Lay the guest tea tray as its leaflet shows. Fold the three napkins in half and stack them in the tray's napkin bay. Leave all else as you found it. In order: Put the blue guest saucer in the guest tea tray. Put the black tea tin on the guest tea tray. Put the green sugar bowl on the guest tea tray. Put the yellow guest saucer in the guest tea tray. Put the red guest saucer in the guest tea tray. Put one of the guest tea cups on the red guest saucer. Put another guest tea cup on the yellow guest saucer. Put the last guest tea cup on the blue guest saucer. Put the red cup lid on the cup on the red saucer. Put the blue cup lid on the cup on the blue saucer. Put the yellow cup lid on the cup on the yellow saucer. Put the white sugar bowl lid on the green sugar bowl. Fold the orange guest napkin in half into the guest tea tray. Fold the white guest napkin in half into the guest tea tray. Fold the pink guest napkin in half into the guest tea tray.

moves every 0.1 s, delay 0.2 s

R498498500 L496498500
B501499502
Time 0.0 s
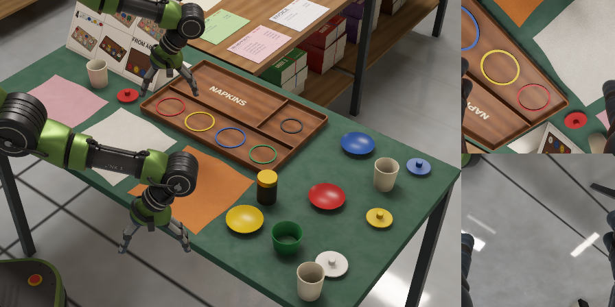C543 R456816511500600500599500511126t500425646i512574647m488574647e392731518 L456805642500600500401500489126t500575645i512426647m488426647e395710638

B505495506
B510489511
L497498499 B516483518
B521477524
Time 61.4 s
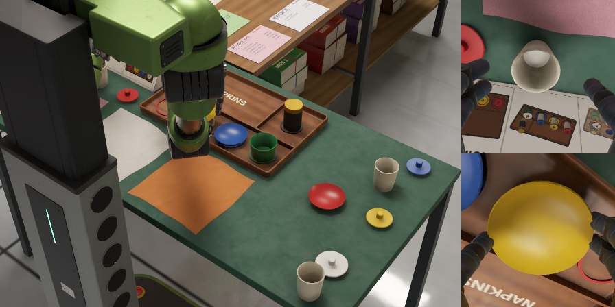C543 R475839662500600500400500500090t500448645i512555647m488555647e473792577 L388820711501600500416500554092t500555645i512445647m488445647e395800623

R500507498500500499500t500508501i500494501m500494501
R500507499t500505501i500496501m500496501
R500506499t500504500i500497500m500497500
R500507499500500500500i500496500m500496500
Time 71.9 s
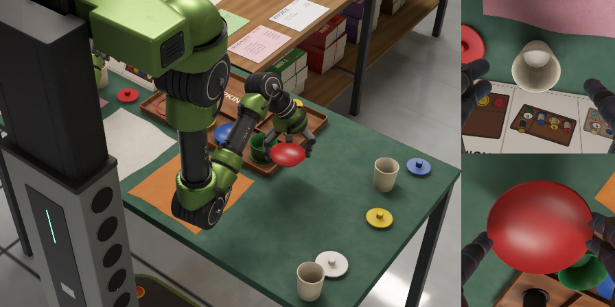C543 R536826602500600499400500498089t500447645i512554646m488553647e481803532 L388819711500600500416500554092t500555645i512445647m488445647e395800623

R451499536500492501500t500507500i500493501m500494500
R452499536500493501500t500511500i500490501m500491500
R453500537501494501500t500512500
R454501538501496501500t500510500i500492500m500493500
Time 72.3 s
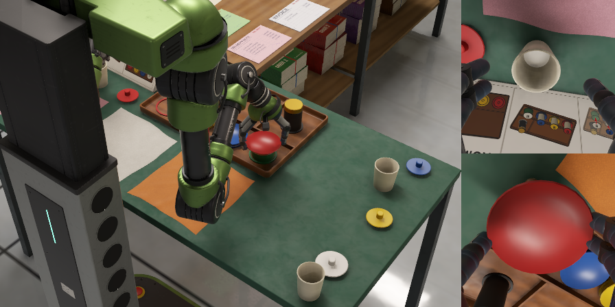C543 R520826614500600499401500489090t500447645i512554646m488553647e482803536 L388819711500600500416500554092t500555645i512445647m488445647e395800623

R455502539t500508500i500494500m500495500
R456503541t500505500i500495500m500496500
R457503542500501500500t500504501i500496501m500497501
R458503542t500503501i500497501m500498501
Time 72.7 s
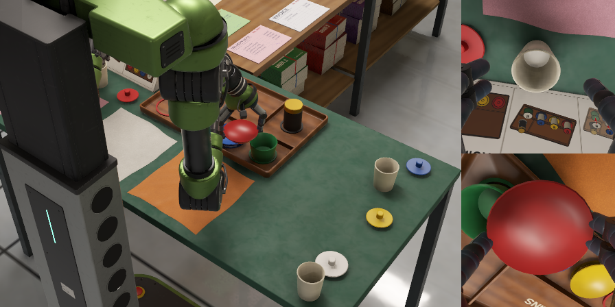C543 R504826627500600500401500484089t500447645i512554646m488553646e482803544 L388820711500600500416500554092t500555645i512445647m488445647e395800623

R457503542t500503501
R458504541501501501500t500504500i500496500m500497500
R458504541501502501500t500508500i500493500m500494500
R458504541t500513500i500489500m500490500
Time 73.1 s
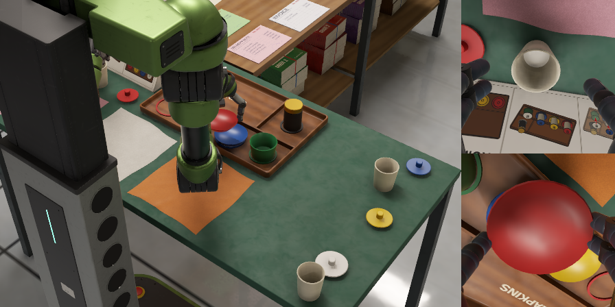C543 R490828641501600499401500485091t500446645i512555647m488554647e479800557 L388820711500600500416500554092t500555646i512445647m488445647e395800623

R458503542t500515500i500488500m500489500
R457503542501501500500t500511501i500491501m500492501
R458503541t500508501i500494501m500495501
R457503541501502500500t500506501i500496501m500497501
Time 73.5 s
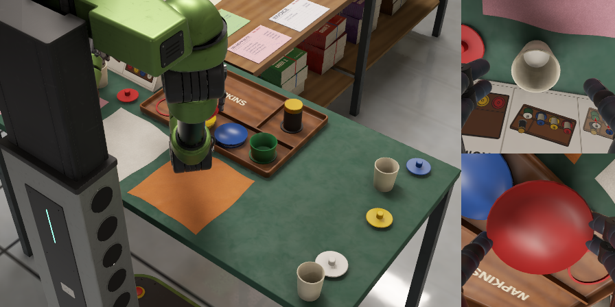C543 R476829655500600499401500486088t500447645i512553646m488552646e474795571 L388820711500600500416500554092t500555645i512445647m488445647e395800623

R458503541t500504500m500497500
R459504541500502501500t500505500i500494500m500495500
R465509536t500509500i500491501m500493500
R474514528t500511500m500492500
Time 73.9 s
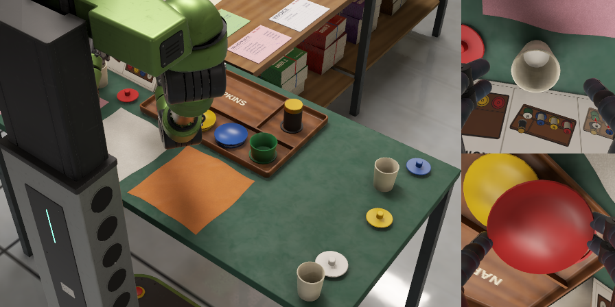C543 R462831669501600500401501488090t500447646i512555647m488553647e467786584 L388820711500600500416500554092t500555646i512445647m488445647e395800623

R485517518t500509501i500493501m500494501
R494516509t500506501i500495501m500496501
R498511503t500504500i500496500m500497500
Rt500504500
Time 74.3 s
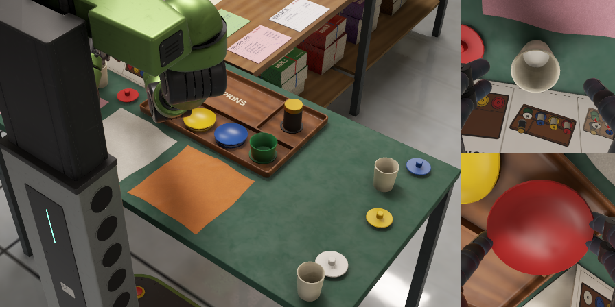C543 R452835680500600499401500489089t500447645i512554647m488553647e461776596 L388820711501600500416500554092t500555646i512445647m488445647e395800623

Rt500508500i500493500m500494500
R500499499501500500500t500510501i500492501
Rt500508501i500494501m500495501
Rt500505501i500495501m500497501
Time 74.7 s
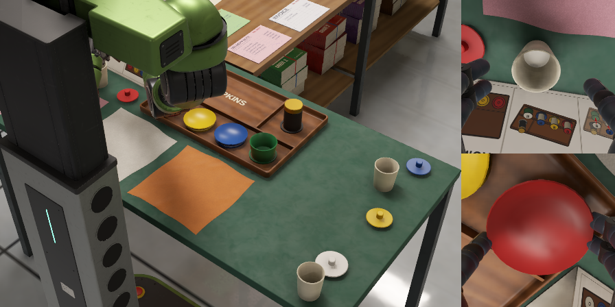C543 R451838681500600499401500489089t500447645i512554646m488553646e460774597 L388820711500600500416500554092t500555645i512445647m488445647e395800623

R501500499t500503500i500497500m500498500
R501503498t500505500i500494500m500496500
R501505498t500509500i500492500m500493500
R501506498t500511501i500491501m500492501
